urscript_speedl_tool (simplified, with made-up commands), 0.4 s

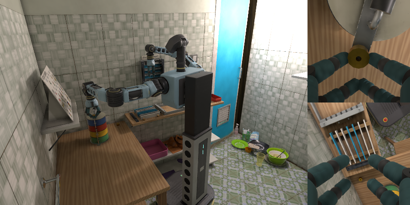R -37 367 1573, 0 100 0, 8 0 -100, 22, tips 19 -19 131, 19 19 131, -19 19 131, -19 -19 131. L -454 561 1204, 0 100 0, 90 0 44, 20, tips 18 18 129, 19 -18 130, -19 -4 125, -19 6 126. Base. Camera 817, -2 37 93, 100 5 0

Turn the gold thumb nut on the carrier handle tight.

right: speedl(in_tool([0.000, 0.000, 0.000, 0.00, 0.00, 0.00]), a=5)
right: rq_move(204)
right: set_thumb([0.000, 0.000, 0.000])
right: set_index([0.000, 0.000, 0.000])
right: set_middle([0.000, 0.000, 0.000])
right: set_ring([0.000, 0.000, 0.000])
left: speedl(in_tool([0.018, -0.038, 0.001, 0.00, 0.02, 2.23]), a=5)
left: rq_move(244)
left: set_thumb([0.000, -0.003, 0.000])
left: set_index([0.000, 0.005, -0.005])
left: set_middle([0.000, 0.003, -0.003])
left: set_ring([0.000, -0.003, -0.003])
set_base([0.000, 0.000, 0.000])
